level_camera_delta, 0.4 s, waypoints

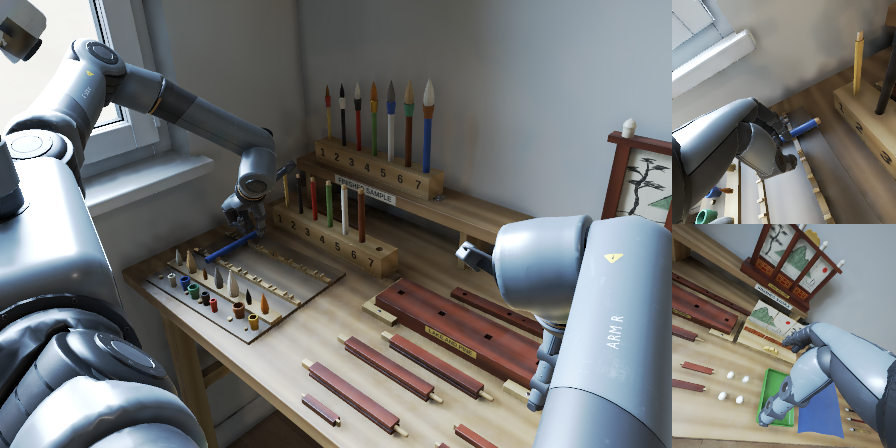R 239 449 439, 0 100 0, 87 0 50, 96, tips 17 -13 122, 29 106 123, 6 107 125, -18 107 121. L -222 635 1116, 13 98 13, 77 -1 -64, 23, tips 17 -27 123, 25 -66 125, 6 -66 125, -13 -40 67. Base. Camera 711, -2 49 87, 100 5 0

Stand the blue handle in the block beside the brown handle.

R500500500t500500500 L448508519475503518500t500500500i500500500m500500500r500500500 B500500500
